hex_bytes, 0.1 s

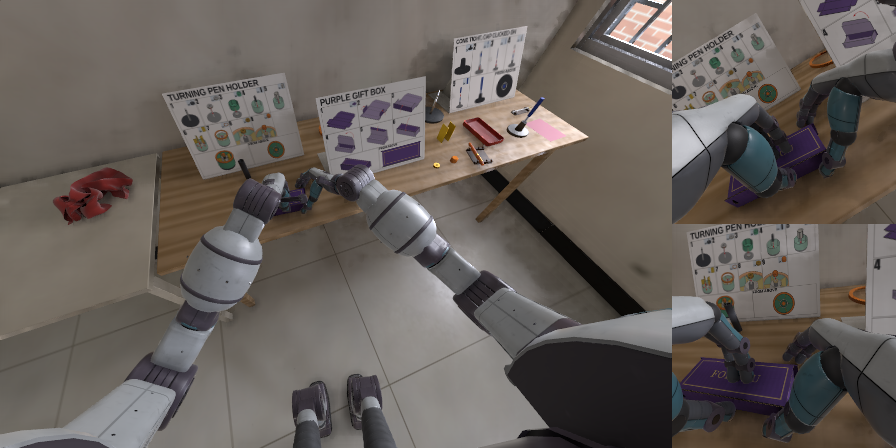R -122 637 518, -62 77 -14, -21 0 98, 100, tips 21 1 153, 30 116 154, 4 127 154. L -170 604 468, 7 98 17, 25 15 -96, 25, tips 21 -35 153, 30 -81 155, 6 -80 155. Base. Camera 669, 0 85 53, 100 0 0

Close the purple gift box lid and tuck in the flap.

8358047A08068307E91C68008008008008008008117CA8057C680C7718DC8218239F97FF82E8008007D08008007DE7FE800800800
